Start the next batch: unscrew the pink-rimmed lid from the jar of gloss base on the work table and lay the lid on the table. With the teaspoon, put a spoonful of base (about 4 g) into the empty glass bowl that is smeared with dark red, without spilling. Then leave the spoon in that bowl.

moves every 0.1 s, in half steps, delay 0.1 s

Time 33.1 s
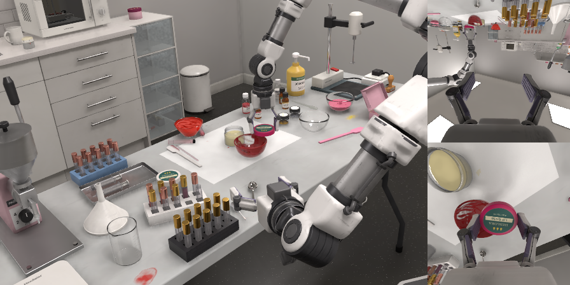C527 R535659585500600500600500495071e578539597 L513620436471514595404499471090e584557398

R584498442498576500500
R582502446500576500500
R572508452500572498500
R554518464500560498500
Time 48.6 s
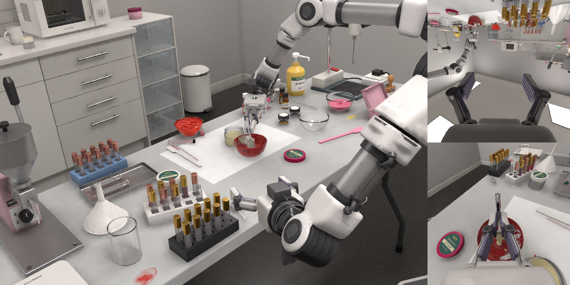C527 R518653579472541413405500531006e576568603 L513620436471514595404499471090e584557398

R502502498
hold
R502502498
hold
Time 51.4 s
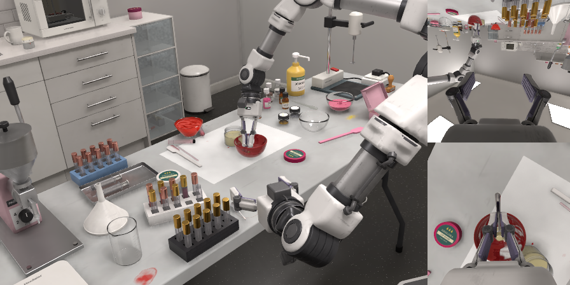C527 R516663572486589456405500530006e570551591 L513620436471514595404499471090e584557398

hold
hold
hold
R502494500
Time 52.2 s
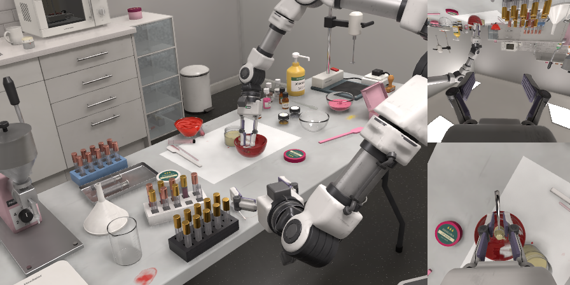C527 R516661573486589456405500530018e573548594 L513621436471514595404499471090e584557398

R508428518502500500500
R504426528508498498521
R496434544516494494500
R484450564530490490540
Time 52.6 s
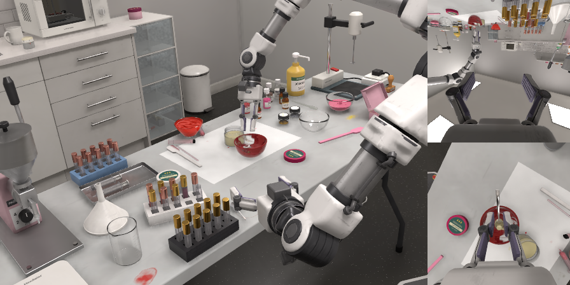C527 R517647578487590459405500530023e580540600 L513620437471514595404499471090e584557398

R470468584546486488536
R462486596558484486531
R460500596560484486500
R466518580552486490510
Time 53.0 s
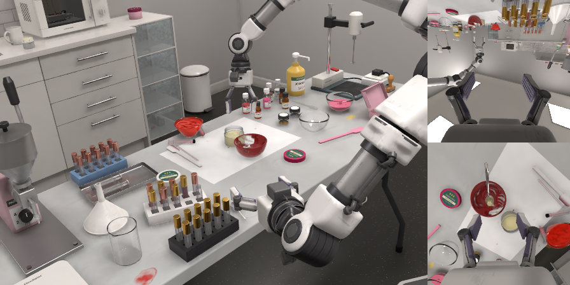C527 R510642595497599488402500521087e573541591 L513621436471514595404499471090e584557398

R478538554538488494500
R488556530522492498500
R496566512
R502562502504500500500
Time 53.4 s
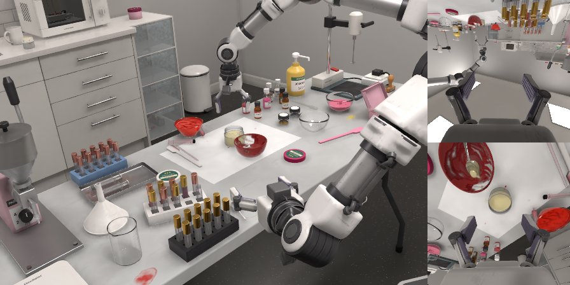C527 R506651605502600509401500514088e567550585 L513620437471514595404499471090e584557398

R504548498
R502528496
R502510498
R504502498
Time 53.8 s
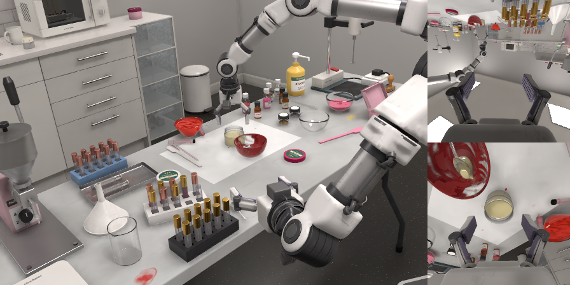C527 R506660605502599510401501514088e564556583 L513620436471514595404499471090e584557398

hold
hold
hold
R504500498
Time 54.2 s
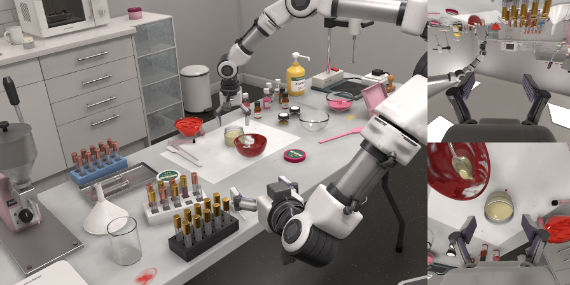C527 R506660605502599510401500514088e565556583 L513620436471514595404499471090e584557398

R504506500
R504520500
R502532502
R504540504
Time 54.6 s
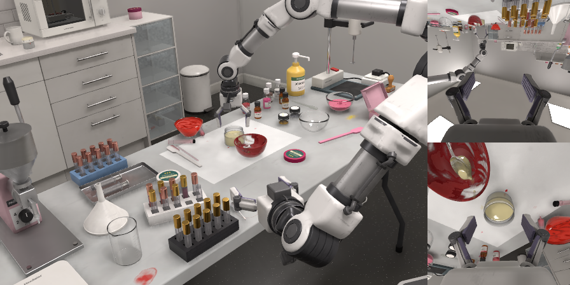C527 R506663605502599510401500514088e564560582 L513620436471514595404499471090e584557398

R504540504500498502500
R504526502
R504512500
hold
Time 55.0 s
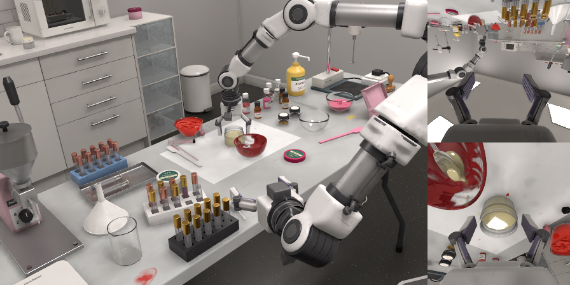C527 R506671606501599510401500513088e563565582 L513621437471514595404499471090e584557398

hold
hold
R502496498500500500470
hold
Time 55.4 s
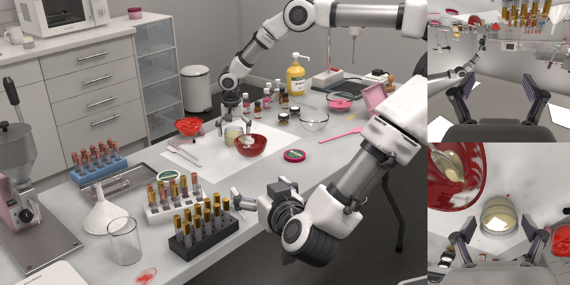C527 R506671606501599510401500513088e563565581 L513620436471514595404499471090e584557398

hold
R504498500
hold
hold
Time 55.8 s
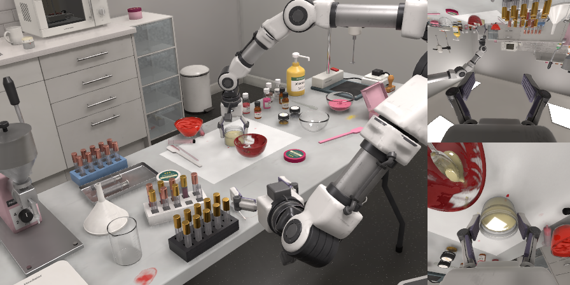C527 R506671606501599510401500513071e563565581 L513620436471514595404499471090e584557398

hold
hold
R504492498
R504484500
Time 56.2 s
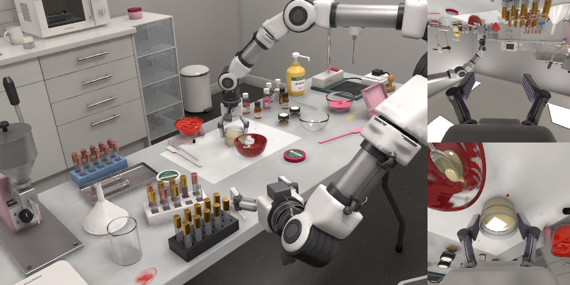C527 R506671606501599510401500513071e563565582 L513620436471514595404499471090e584557398

R502474504500496500500
R500468512500488500500
R498472534500468500500
R494482556502448500500
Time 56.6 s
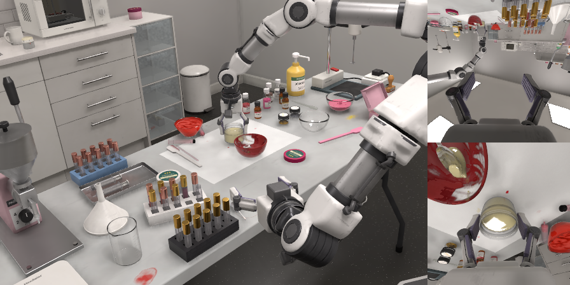C527 R505667608501599510400500507071e564562584 L513620437471514595404499471090e584557398

R492492574502434500500
R490498580500430502500
R494504564500442502500
R496508542502460502500
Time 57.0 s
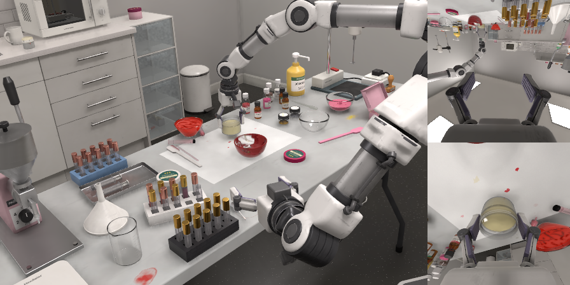C527 R503666623496600509407500463071e566571589 L513620437471514595404499471090e584557398

R500516518502480500500
R502522504502492500500
R504518498
R504508498
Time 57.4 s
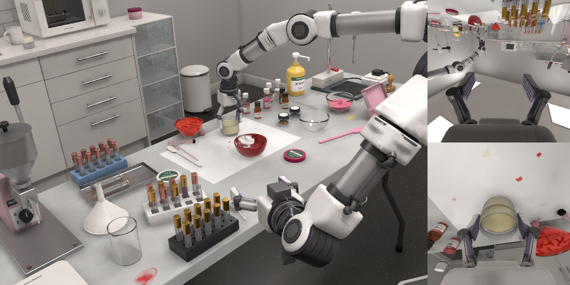C527 R502670627495599509413500451071e566578589 L513620436471514595404499471090e584557398

hold
R506498496
hold
hold
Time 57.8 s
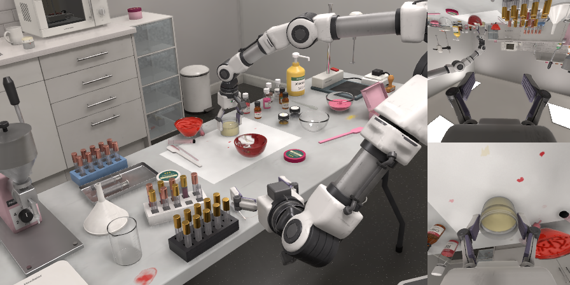C527 R502671627495599509413500451071e566579588 L513620436471514595404499471090e584557398

R504498498
hold
hold
hold
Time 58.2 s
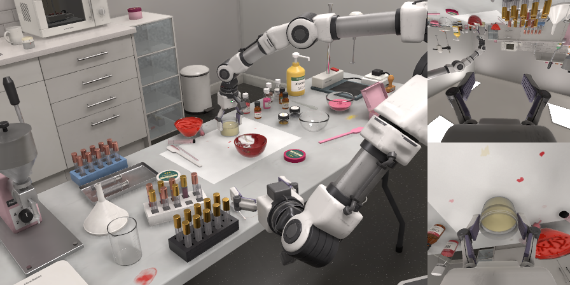C527 R502671627495599509413500451071e566579588 L513620436471514595404499471090e584557398

R504500498500500500517
hold
hold
hold
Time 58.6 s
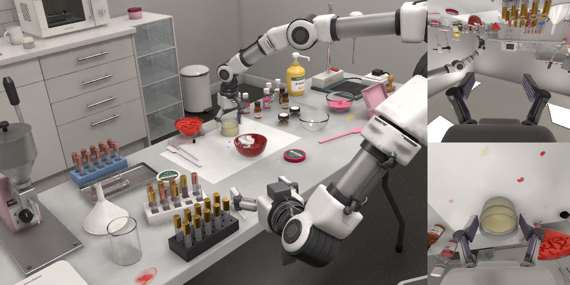C527 R502672628495599509413500451088e566580588 L513621437471514595404499471090e584557398

R506492496
R506488496
R506476496
R506460494
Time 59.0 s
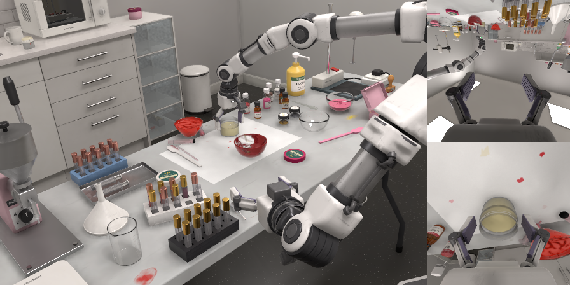C527 R502671627495599509413500451088e566577589 L513620436471514595404499471090e584557398

R508442494
R508430492
R508430492
R508434492
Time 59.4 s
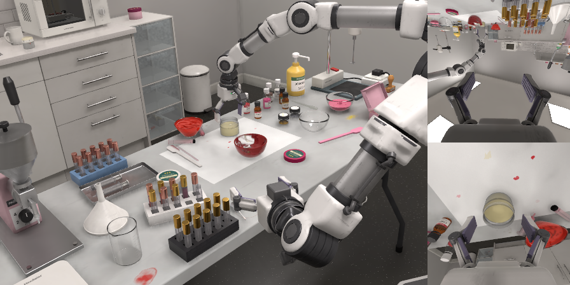C527 R503659626494599509413500451088e568563592 L513620436471514595404499471090e584557398

R508452496
R506470498
R504486498
R504492496
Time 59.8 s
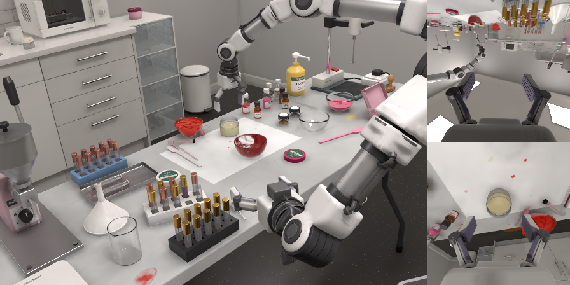C527 R503651626494599509413500451088e570558593 L513620436471514595404499471090e584557398

hold
hold
hold
hold
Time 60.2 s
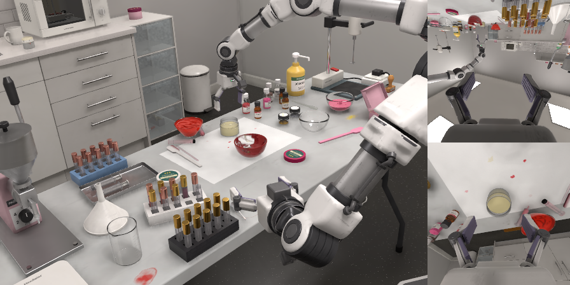C527 R503651626495599509413500451088e570557593 L513620436471514595404499471090e584557398

hold
hold
hold
hold
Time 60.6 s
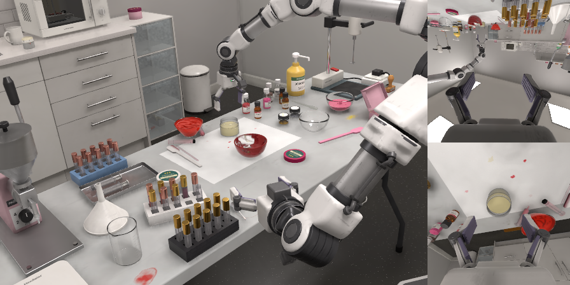C527 R503651626495599509413500451088e570557593 L513620437471514595404499471090e584557398

hold
hold
hold
hold
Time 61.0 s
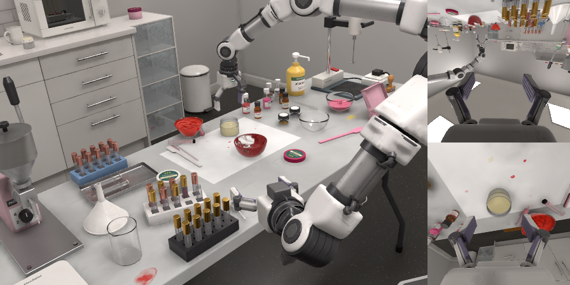C527 R503651626495599509413500451088e570557593 L513620436471514595404499471090e584557398

hold
hold
hold
hold
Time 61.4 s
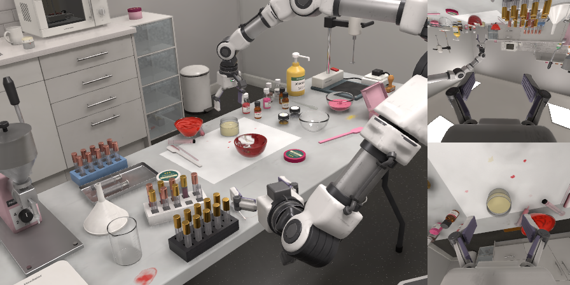C527 R503651626495599509413500451088e570557593 L513620436471514595404499471090e584557398

hold
hold
hold
hold
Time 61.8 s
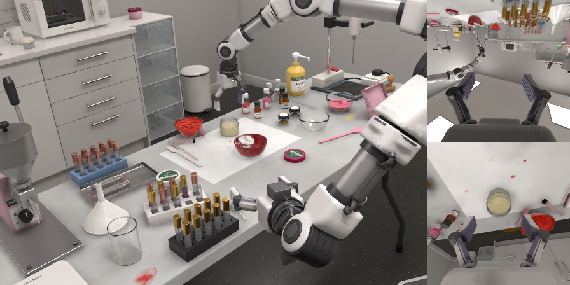C527 R503651626495599509413500451088e570557593 L513620436471514595404499471090e584557398

done
